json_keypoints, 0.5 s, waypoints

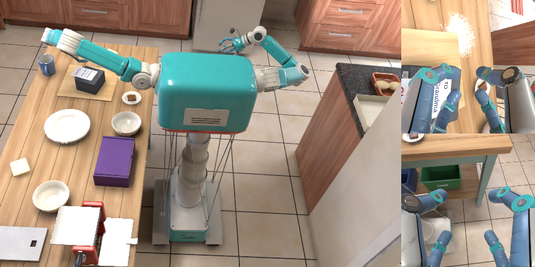R 391 -123 1100, 11 76 -64, 63 -55 -54, 69, tips 0 -42 123, 41 0 123, 0 41 123, -42 0 123. L 320 568 1077, 28 -69 -67, 56 -45 70, 32, tips 0 23 123, 22 0 123, 0 -22 123, -22 0 123. Base. Camera -1225 199 2329, 64 -11 -76, -4 -99 11
{"right": {"points": [377.8, -214.2, 1177.1, 362.7, -98.8, 1123.8, 419.2, -148.1, 1075.6], "thumb": [0.0, -41.6, 123.1], "index": [41.3, 0.0, 123.3], "middle": [0.0, 41.0, 122.9], "ring": [-42.2, 0.0, 123.2]}, "left": {"points": [286.5, 651.4, 1157.1, 334.2, 556.7, 1095.3, 305.4, 579.8, 1059.3], "thumb": [0.0, 22.8, 123.2], "index": [22.5, 0.0, 123.1], "middle": [0.0, -22.2, 123.1], "ring": [-22.2, 0.0, 123.2]}, "base": [0.0, 0.0, 0.000]}

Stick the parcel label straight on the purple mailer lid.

{"right": {"points": [377.8, -214.0, 1177.2, 362.3, -98.3, 1124.1, 419.5, -148.2, 1075.4], "thumb": [0.0, -42.0, 123.3], "middle": [0.0, 40.9, 122.9], "ring": [-41.9, 0.0, 123.2]}, "left": {"points": [254.6, 752.9, 1143.1, 308.9, 666.6, 1074.8, 265.9, 676.3, 1047.9], "thumb": [0.0, 22.9, 123.7], "index": [23.0, 0.0, 123.5], "middle": [0.0, -22.5, 123.6], "ring": [-22.5, 0.0, 123.5]}, "base": [0.1, 0.0, 0.000]}
